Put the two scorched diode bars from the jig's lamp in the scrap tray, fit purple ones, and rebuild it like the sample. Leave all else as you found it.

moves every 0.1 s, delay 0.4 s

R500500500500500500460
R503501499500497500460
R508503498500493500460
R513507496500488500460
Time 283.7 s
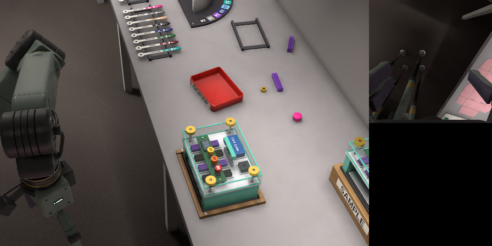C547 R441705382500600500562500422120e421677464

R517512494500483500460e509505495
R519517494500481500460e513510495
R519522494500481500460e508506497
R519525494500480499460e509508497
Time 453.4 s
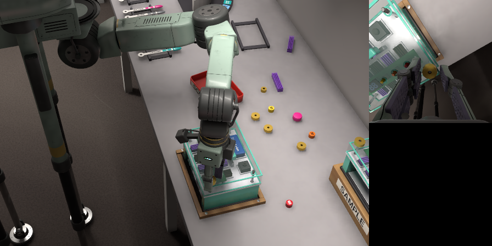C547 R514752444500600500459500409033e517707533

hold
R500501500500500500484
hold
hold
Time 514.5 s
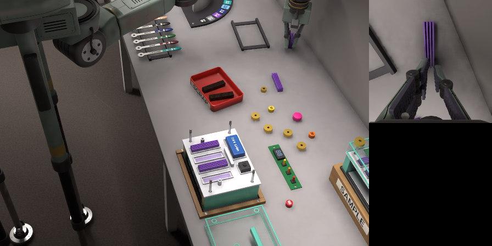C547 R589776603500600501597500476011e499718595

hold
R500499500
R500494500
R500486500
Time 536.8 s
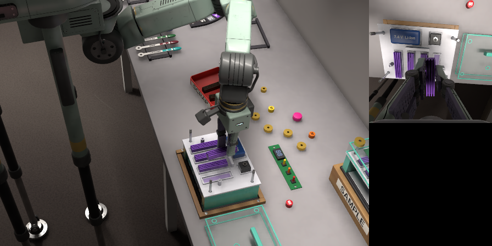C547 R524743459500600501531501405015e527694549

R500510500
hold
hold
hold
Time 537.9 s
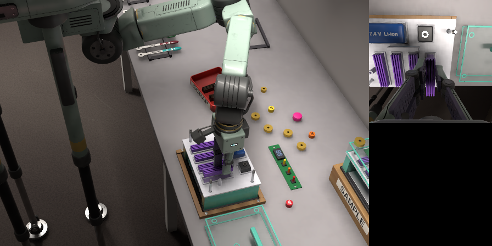C547 R523754455500600500528500404015e529700545

R500506500
hold
hold
hold
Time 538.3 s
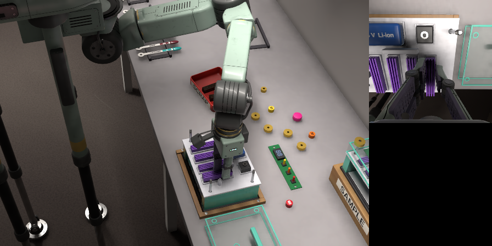C547 R523759455500600500527500404015e530702545

hold
hold
R500501500500500500510
R500501500500500500506
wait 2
R500496500
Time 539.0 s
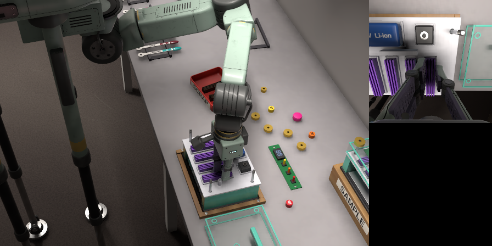C547 R523760455500600500527500404015e530703546

R500489500
R500477500
R500465500
R502464501500498500525
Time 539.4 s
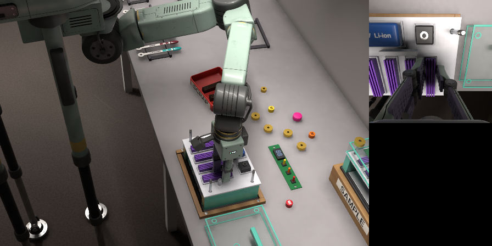C547 R523761455500600500527500404021e530703546

R505473504500494500500
R511484506500489500500
R516493509500484500500
R518499510500481500500
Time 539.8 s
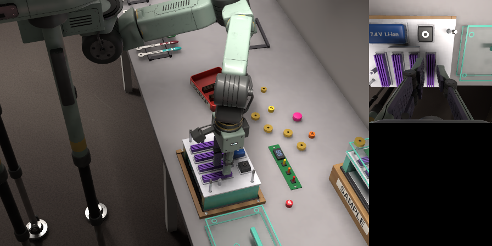C547 R523751455500600500527500404021e529698545

R518501511500481500500
R518500510500481500500
R518500510500481500500
R518500511501481500500
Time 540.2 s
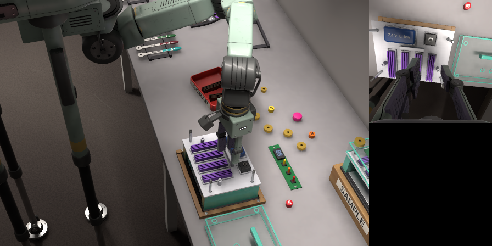C547 R527743458500600500541500409041e528694548

R518500511501481500500
R518500511500480500500
R518500510500481500500
R518500510500482499500
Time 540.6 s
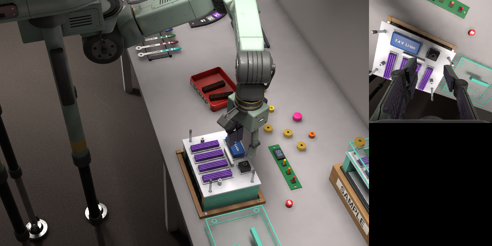C547 R535743462500600500565500424046e527693552

R518500510500481499500
R518500511500481500500
R518500511500480500500
R518503510500481500500
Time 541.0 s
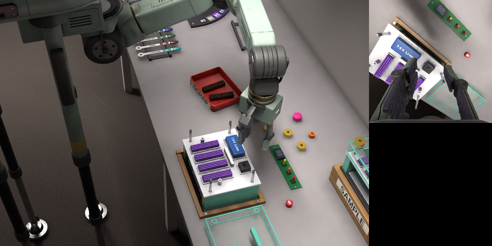C547 R543743467499600500584501446046e526692555

R518509511500481500500
R518521511500481500500
R518534510500482500500
R518543510500482499500
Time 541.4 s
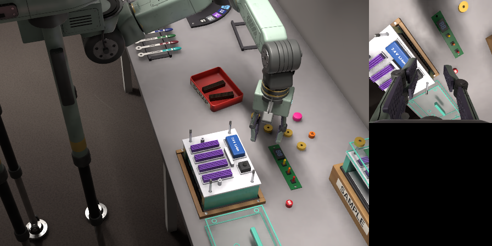C547 R550743472500600500596500472046e525691558

R518548510500481499500
R515541509500483500500
R512528507500487500500
R508516505500492499500
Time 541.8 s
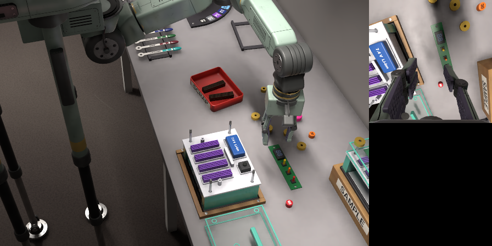C547 R558752476499600500600501500046e526694560

R503506502500497499500
hold
hold
R500506500
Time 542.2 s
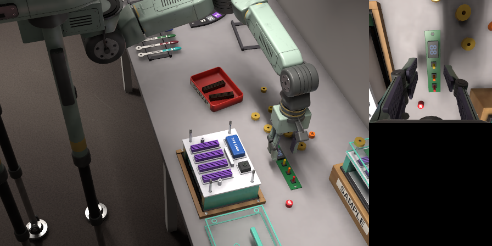C547 R564768480499600500597501523046e528701562

R500512500
R500517499
R500518499
R500514500
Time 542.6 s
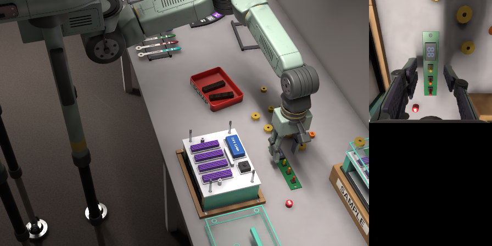C547 R566771480500600500596500528046e528701562

R500509500
hold
hold
R500500501500500500478
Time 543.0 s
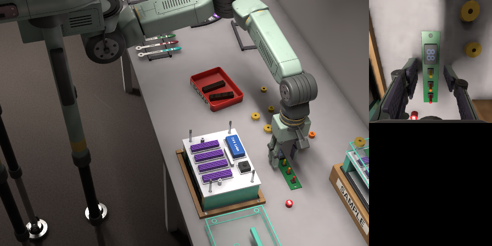C547 R566777480500600500596500527046e529704562

hold
hold
hold
hold
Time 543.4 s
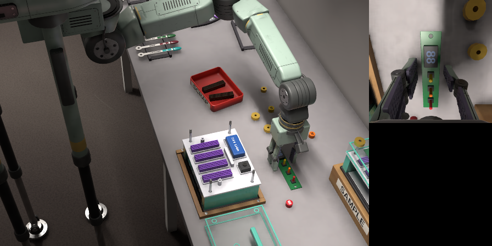C547 R566779480500600500596500527046e529706562

hold
hold
hold
R500500500500500500490
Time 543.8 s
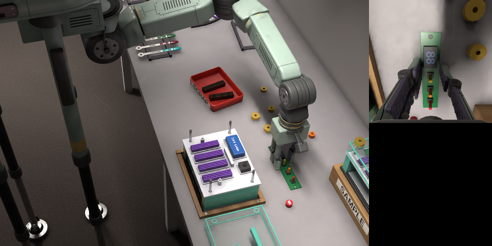C547 R566779480500600500596500527032e529706562

hold
hold
hold
hold
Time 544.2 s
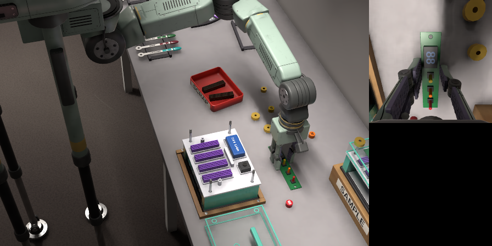C547 R566779480500600500596500527031e529706562

R500493500
R500483500
R498468499
R493457498
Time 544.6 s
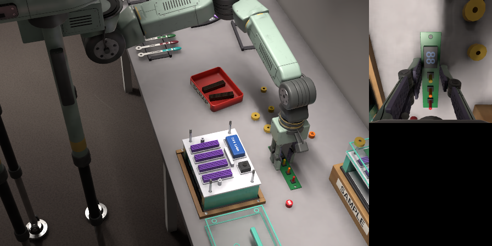C547 R566779480500600500596500527031e529706562

R484453497
R474454495e494483503
R466458493e496491503
R461463492
